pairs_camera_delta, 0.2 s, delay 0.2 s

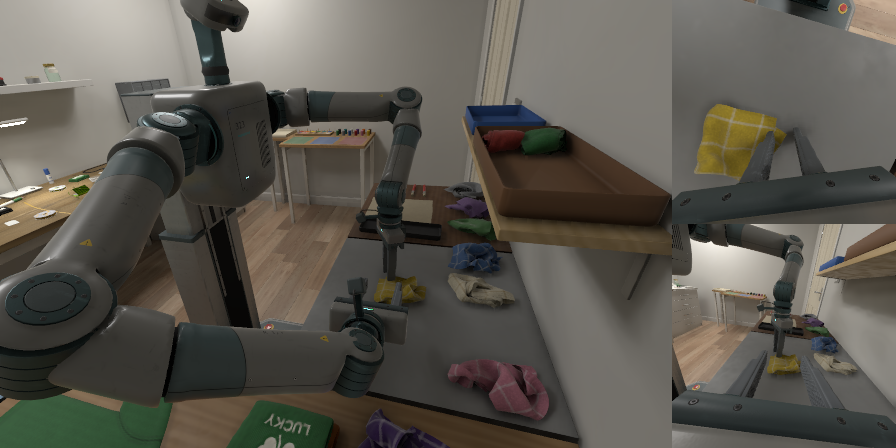R 96 135 682, 28 -21 94, 96 9 -27, 61. L 166 152 999, 6 90 43, -13 -42 90, 35. Camera 1377, -5 -89 -46

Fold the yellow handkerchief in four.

R: position x=+0 y=+0 z=+0 | L: position x=+0 y=+4 z=+2 rotation rx=+0.1 ry=+0.0 rz=+0.0
